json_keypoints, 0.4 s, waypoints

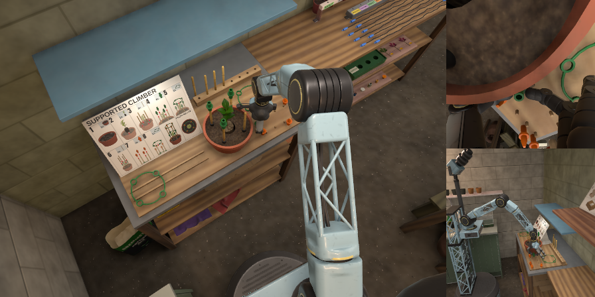R 774 -232 886, 1 0 -100, 87 -49 0, 20, tips 0 -25 158, 30 121 160, 0 18 159, -30 119 162. Base. Camera 209 182 2051, 40 -16 -90, -44 -90 -3
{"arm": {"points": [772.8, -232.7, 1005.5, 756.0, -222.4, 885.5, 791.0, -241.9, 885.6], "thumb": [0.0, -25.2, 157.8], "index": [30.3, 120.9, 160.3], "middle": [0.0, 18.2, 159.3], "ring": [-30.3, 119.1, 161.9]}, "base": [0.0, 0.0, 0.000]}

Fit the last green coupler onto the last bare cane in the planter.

{"arm": {"points": [759.5, -238.9, 1057.0, 750.6, -230.7, 937.0, 771.4, -244.4, 937.1], "thumb": [0.0, -18.9, 155.9], "index": [30.3, 113.4, 166.1], "middle": [0.0, 11.2, 157.4], "ring": [-30.3, 118.2, 162.5]}, "base": [-0.2, 0.0, 0.000]}
